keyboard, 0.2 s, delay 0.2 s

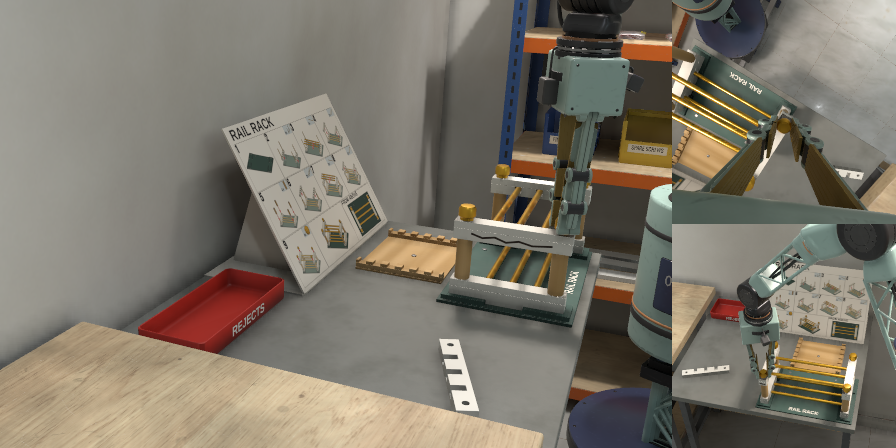R 358 347 1085, 0 100 0, 1 0 -100, 26. Base. Camera 1316, 1 32 95, 100 -3 0

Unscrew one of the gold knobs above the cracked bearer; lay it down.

> q18 x11
